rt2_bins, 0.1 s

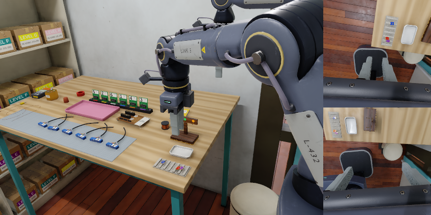R 379 -347 293, 0 0 -100, 0 -100 0, 110. L 459 -86 195, 0 0 -100, -7 -100 0, 22. Camera 266 470 549, 35 -83 -44, -93 -36 -7

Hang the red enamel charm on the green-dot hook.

0 128 128 128 128 128 128 0 133 121 112 128 128 125 203
